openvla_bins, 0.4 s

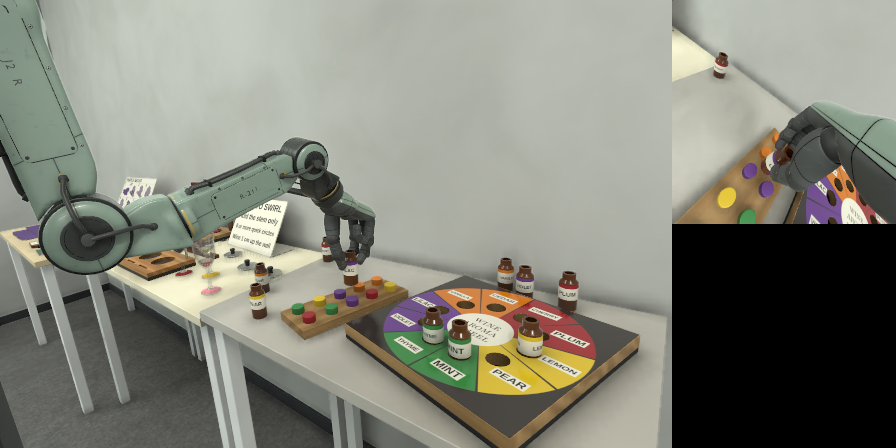R 30 76 813, 8 97 25, 68 -23 70, 25, tips 20 33 149, 31 77 150, 8 78 150, -14 51 67. Base. Camera 384, -8 -97 -24

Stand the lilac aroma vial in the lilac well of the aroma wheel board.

187 131 87 130 145 134 23 128 128 128 128 128 128 128 128 128 128 128 128 128 128 128
